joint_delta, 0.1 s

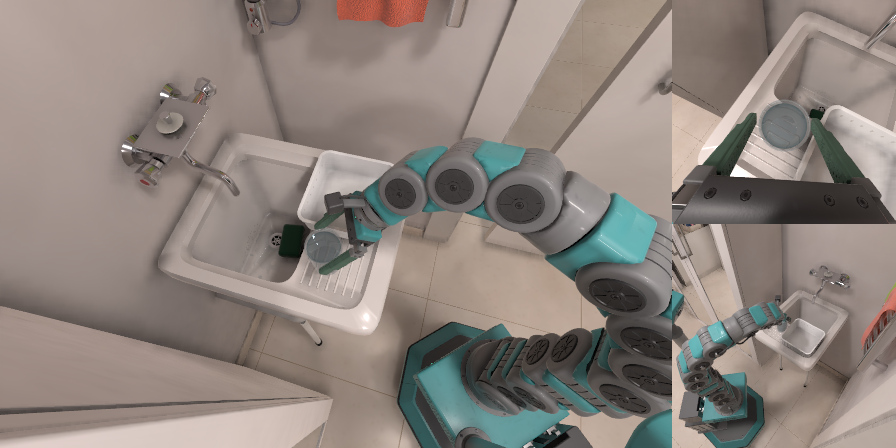R joints -22 -2 4 21 21 25 131, 426 273 872, 22 57 -79, 94 -35 0, 80. Torso joints 204. Camera 177 336 1466, 42 -16 -89, -47 -88 -6

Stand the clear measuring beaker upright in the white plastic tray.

R498499500507500492493500
